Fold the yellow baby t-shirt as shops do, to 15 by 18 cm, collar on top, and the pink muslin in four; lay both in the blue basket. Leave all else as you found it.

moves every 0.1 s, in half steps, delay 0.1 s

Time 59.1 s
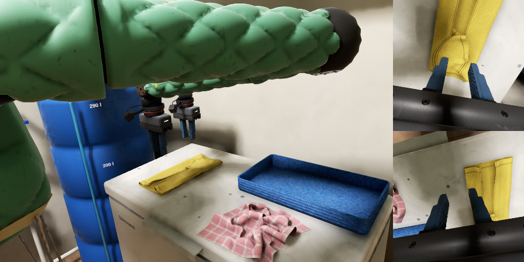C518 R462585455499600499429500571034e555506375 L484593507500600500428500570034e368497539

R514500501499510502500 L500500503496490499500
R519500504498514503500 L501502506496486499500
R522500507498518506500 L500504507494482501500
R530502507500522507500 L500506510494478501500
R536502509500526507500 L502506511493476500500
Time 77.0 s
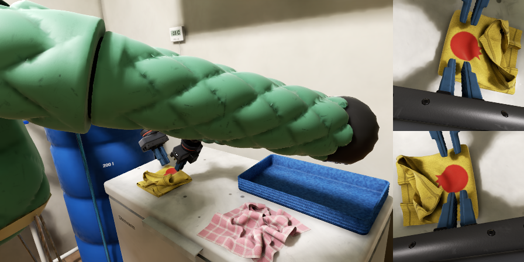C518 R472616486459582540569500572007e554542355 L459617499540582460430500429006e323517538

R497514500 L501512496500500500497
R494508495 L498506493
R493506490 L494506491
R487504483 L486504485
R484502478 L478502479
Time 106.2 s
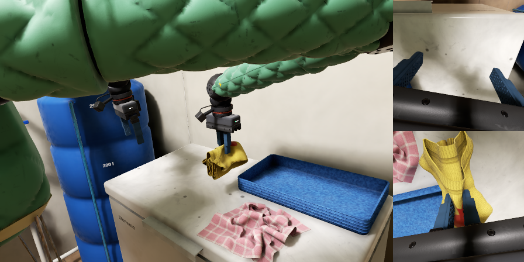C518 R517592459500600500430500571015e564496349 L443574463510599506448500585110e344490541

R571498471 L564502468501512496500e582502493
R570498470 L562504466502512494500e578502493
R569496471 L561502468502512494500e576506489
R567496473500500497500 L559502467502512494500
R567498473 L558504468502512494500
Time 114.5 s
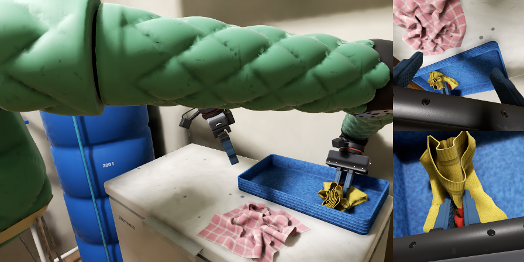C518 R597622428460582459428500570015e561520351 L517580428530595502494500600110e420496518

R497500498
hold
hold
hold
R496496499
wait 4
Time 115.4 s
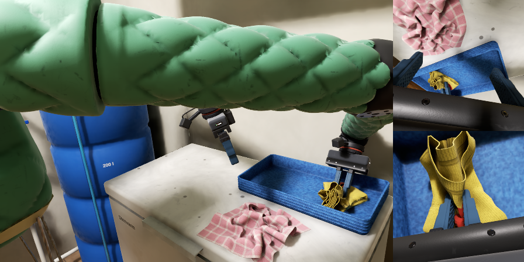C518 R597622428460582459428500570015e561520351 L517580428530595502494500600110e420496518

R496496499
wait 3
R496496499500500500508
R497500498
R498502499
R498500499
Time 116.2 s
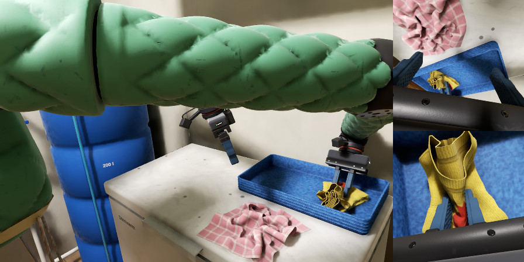C518 R597622428460582459428500570023e562520351 L517580428530595502494500600110e420496518

hold
hold
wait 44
R497498498500500500508
hold
hold
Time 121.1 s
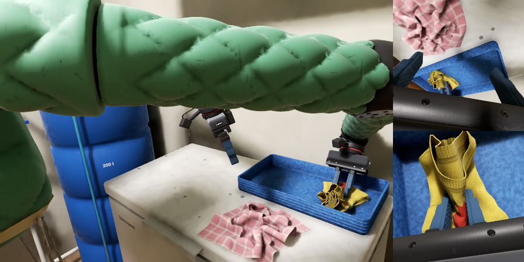C518 R597623428460582459428500570023e561520351 L517580428530595502494500600110e420496518

hold
R498498499501500498508
hold
R497498498500500500508
hold
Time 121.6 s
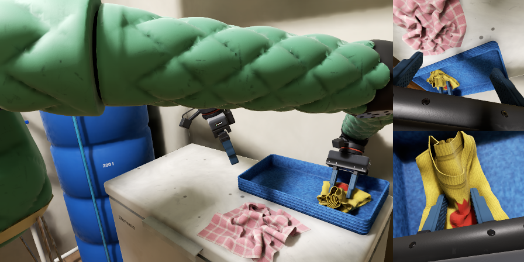C518 R598623428460582459428500570039e561520351 L517580428530595502494500600110e420496518

R497498500500500500508
hold
R497498498500500500508
hold
R497498498501500498508
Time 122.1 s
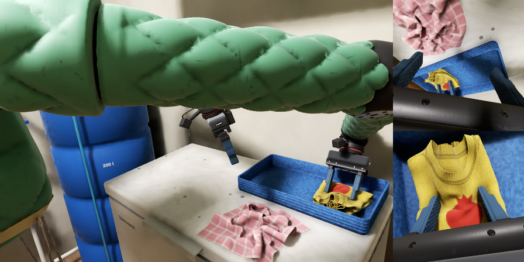C518 R597623428460582459428500570062e561520352 L517580428530595502494500600110e420496518

hold
hold
hold
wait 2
R498490499
R498482499501500498500
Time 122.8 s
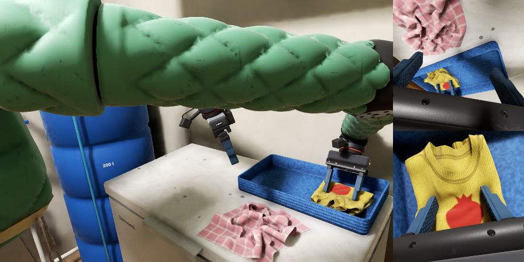C518 R597623428460582459428500570070e561520351 L517580428530595502494500600110e420496518

R498466499504502495500
R498454499506502492500
R492456491511500488500
R482466484516500485500
R477474478520500480500
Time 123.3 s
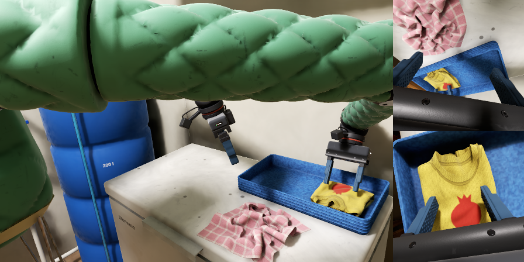C518 R597614427466587465429500570070e564513343 L517580428530595502494500600110e420496518

R475478477521500478500
R473480475521502478500
R473480475523502479500e503482435
R474478478521500481500
R475480479519500481500
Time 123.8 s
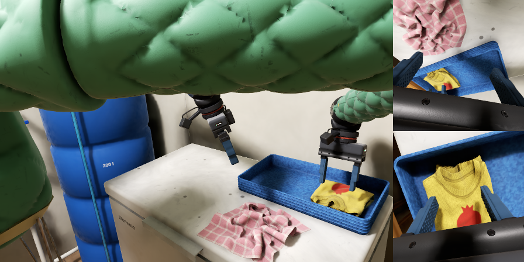C518 R591609420485598484429500570070e567505318 L517580428530595502494500600110e420496518

R481484486513500485500
R487490490509500492500
hold
R497496498
R497496500
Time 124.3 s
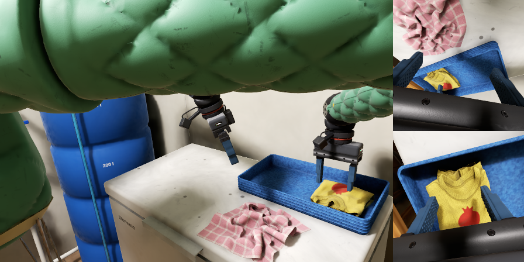C518 R587607418494600494429500570070e566502306 L517580428530595502494500600110e420497518

hold
hold
R492498497
R491502496
R489504494499500502497
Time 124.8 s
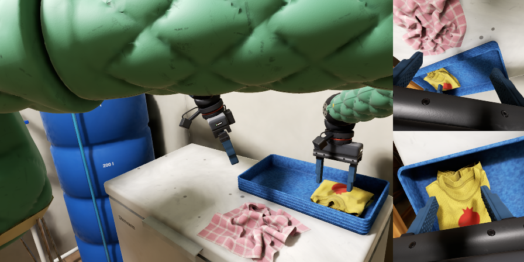C518 R587607417494600494429500570070e566502306 L517580428530595502494500600110e420496518

R489504494
R489504494 L497498500
R489504494
R489504494499500502500
R489502494
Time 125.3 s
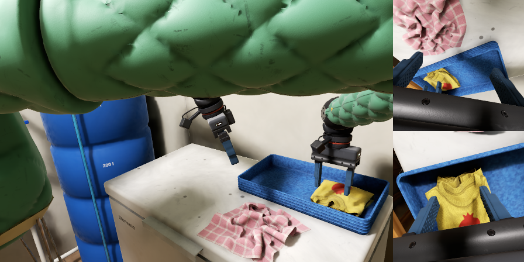C518 R585609416493599493429500570067e566503305 L517580428530595502494500600110e420497518

R489502494
R489504494497498500497
R489504494
R490504497
R489504494
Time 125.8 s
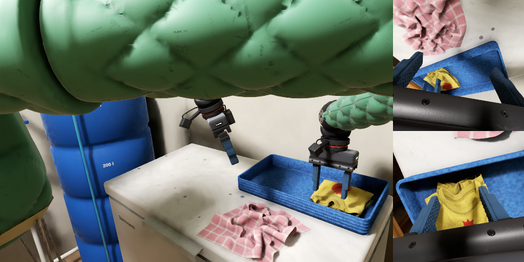C518 R583611414492599491428500570064e566504305 L517580428530595502494500600110e420497518

R489502494499500502500
R489502494
R491502496
R491504496
R491504496
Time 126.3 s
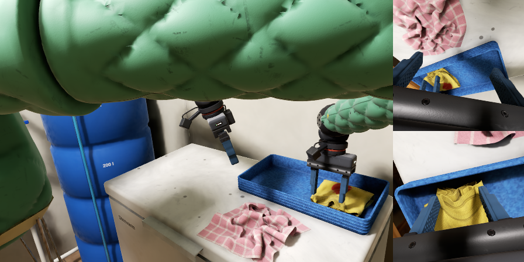C518 R581613413491599491428500570064e566505304 L517580428530595502494500600110e420497518

R492506497499500502500
R496508499
R496508499
R496508499
R494508498
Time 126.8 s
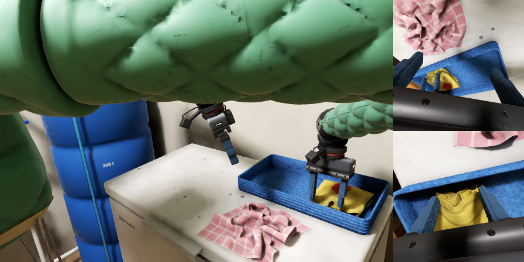C518 R580616413490599490428500570064e566506305 L517580428530595502494500600110e420497518

R495506496
R497506498
R497508500
R497508500
R496506499
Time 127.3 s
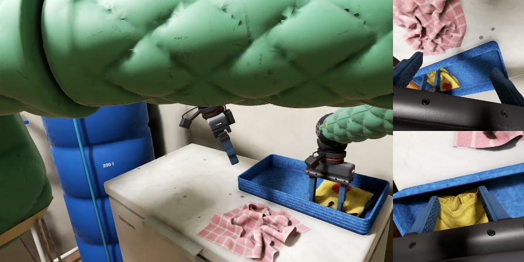C518 R580619412490599490428500570064e566507305 L517580428530595502494500600110e420497518

R496506499
R496508499e502504524
R498508499e502504524
R497506500e502510521
R496508499e500520517
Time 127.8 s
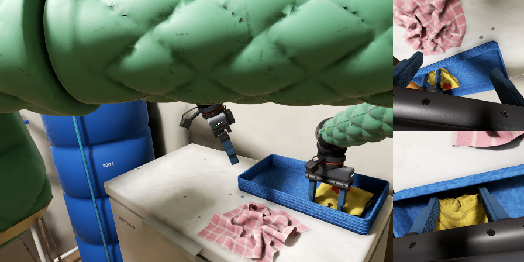C518 R580622412490599490428500570064e566507306 L517580428530595502494500600110e420496518

R497506498e500518517
Re501510518
hold
hold
R497496500
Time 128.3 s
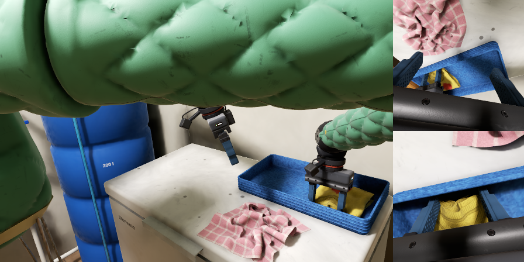C518 R579624412490599490428500570064e566509307 L517580428530595502494500600110e420496518

hold
hold
R496500499
hold
R497500498
R498500499
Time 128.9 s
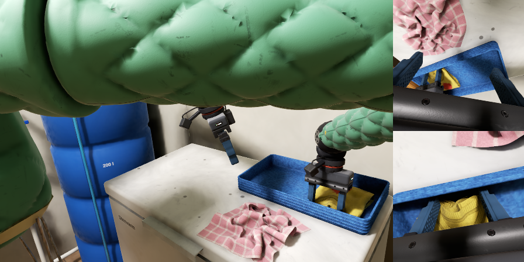C518 R579624412490599490428500570064e566509307 L517580428530595502494500600110e420496518

hold
hold
R496500499
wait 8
R498500499500500500506
R500500497500500500511
hold
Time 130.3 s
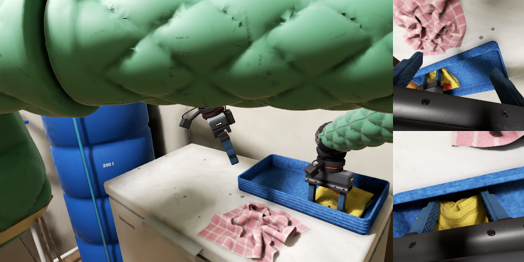C518 R579625412490599491428500570066e566509307 L517580428530595502494500600110e420496518

R500498500500500500505
R501498498
R501498498498500499505
hold
R500498500500500500506
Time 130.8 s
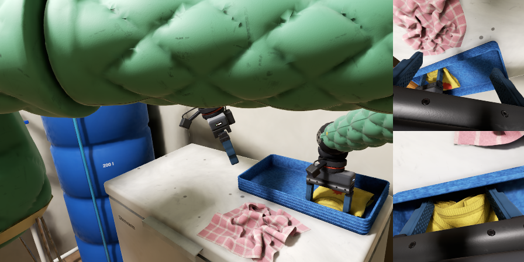C518 R580625412490599490428500570085e566509307 L517580428530595502494500600110e420496518

R501498498
R500498497498502499505
R500498497
R500498500
hold
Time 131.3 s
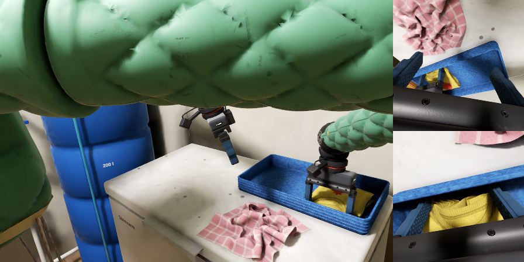C518 R581625411490599490429500570096e566509307 L517580428530595502494500600110e420496518

R498498499
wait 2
R501498498501500498505
R502498497501500498509
R504498495
R502498497498500499505
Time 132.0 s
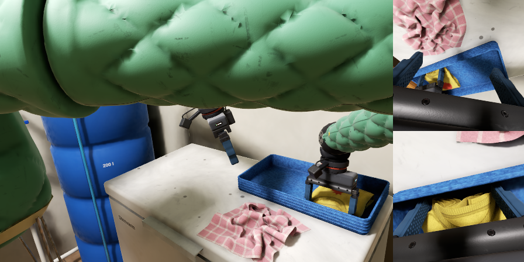C518 R581625411490599491429499570105e566509306 L517580428530595502494500600110e420496518

R502498497
R502496497
hold
R500494500
R499484502
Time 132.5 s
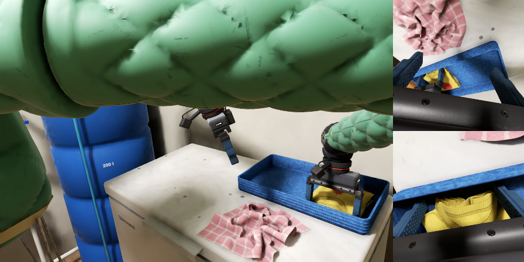C518 R582625410490599491429499570110e566509306 L517580428530595502494500600110e420496518

R499468502
R502448504
R504436508501500498500
R510434517504500495500
R515438523506500492500e504480518
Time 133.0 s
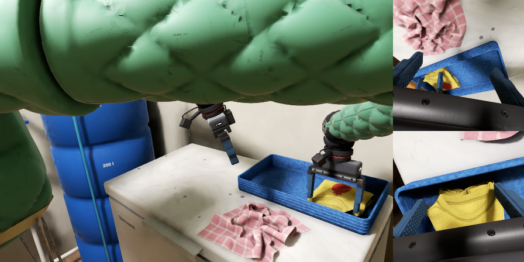C518 R584615411491599491429500570110e566506303 L517580428530595502494500600110e420496518

R515450521505500494500
R511462516504500495500
R504478508
R499492502
hold
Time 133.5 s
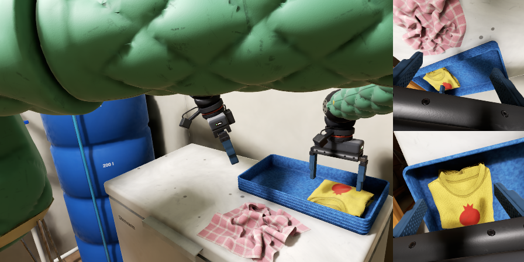C518 R587604416496600495429500570110e566501303 L517580428530595502494500600110e420497518

hold
R491504496502500501497
R486514492502500504500
R478526489501500508500
R472536487500500510500
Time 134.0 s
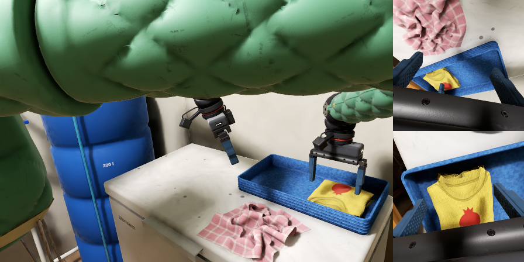C518 R586607415493600496429498570107e566502302 L517580428530595502494500600110e420497518

R470540483500502510497
R472542484500502510500
R481546489500500507497
R491544496
R494534498500500500497
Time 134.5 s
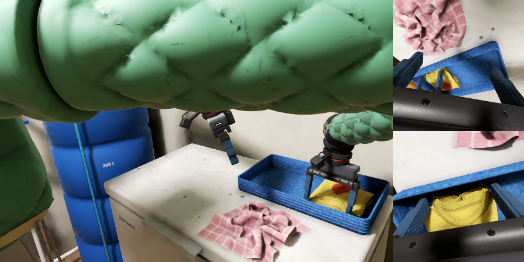C518 R580620412485599495429492570101e565508302 L517580428530595502494500600110e420497518

R494522498e502514524
R496508499501500498497
hold
R498496499500500500497
R498496499
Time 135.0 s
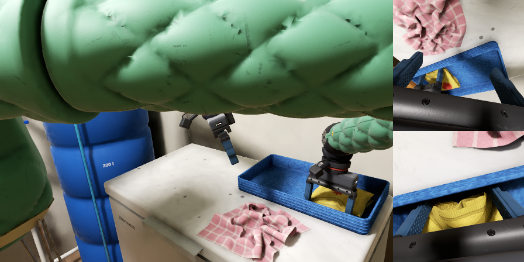C518 R579624411485599496429492570092e565510303 L517580428530595502494500600110e420497518

R497496500500500500497
hold
R496498499500500500497
R496500499
R496500499500500500497
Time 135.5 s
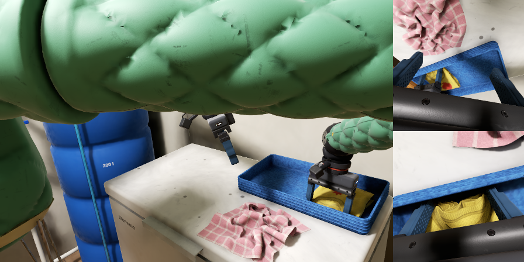C518 R579625411485599496429492570086e565510303 L517580428530595502494500600110e420497518

R497500500
R497502500500500500497
hold
R497500498500500500497
hold
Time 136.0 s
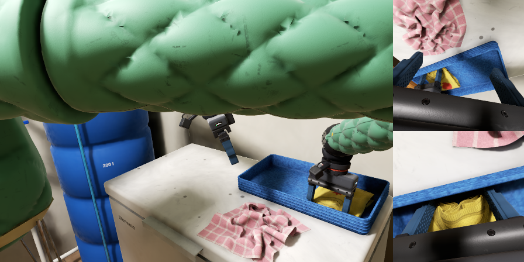C518 R579625411485599496429492570077e565510304 L517580428530595502494500600110e420497518

R497500500500500500497
hold
R496500499
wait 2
R498500499502500501506
R501500496500502503511
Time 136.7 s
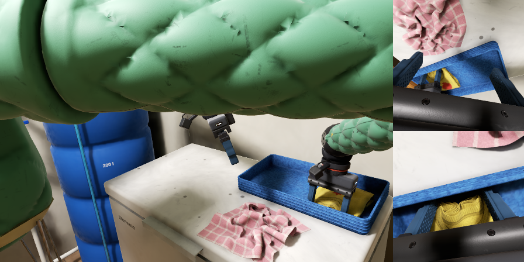C518 R579625411485599495429493570074e565510304 L517580428530595502494500600110e420497518

R504502495
R504502495500500500511
R502502497
R504502495500500500505
R502502494
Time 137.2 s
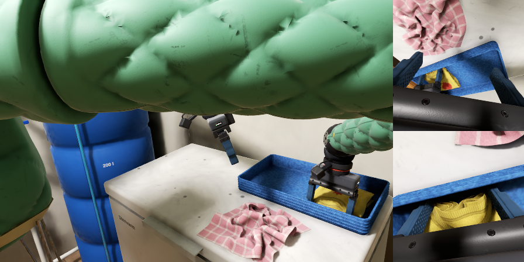C518 R581625411485599495430493571091e565510303 L517580428530595502494500600110e420497518

R502502494500500500505
R501502496
R501502496500500500505
R504502495
R504502495502500501506
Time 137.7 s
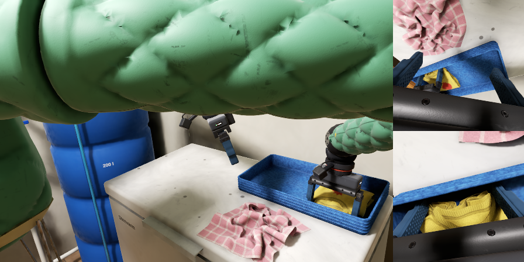C518 R582625410486599495430494571105e565510303 L517580428530595502494500600110e420497518

R502502494
R502502494
R501502496499500502500
hold
hold
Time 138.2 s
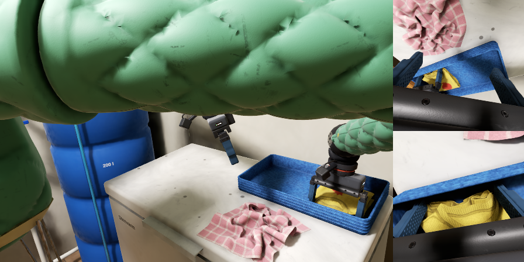C518 R583625409486599494430494571110e565510303 L517580428530595502494500600110e420497518

R497490500
R497474500
R499452502
R499434502501500498500
R495428504502498494500e501474496
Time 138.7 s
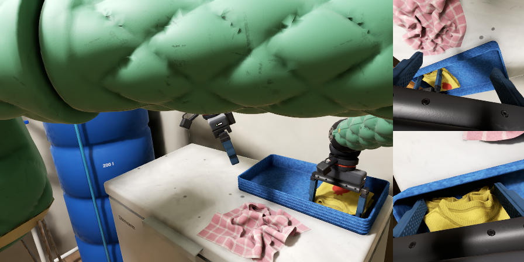C518 R584620409486599494430494571110e565509301 L518581428530595502494500600110e420497518

R491426506506498489500e500472493
R488428506506500485500
R486434505506500485500
R490450503506498489500
R494466501503498492500
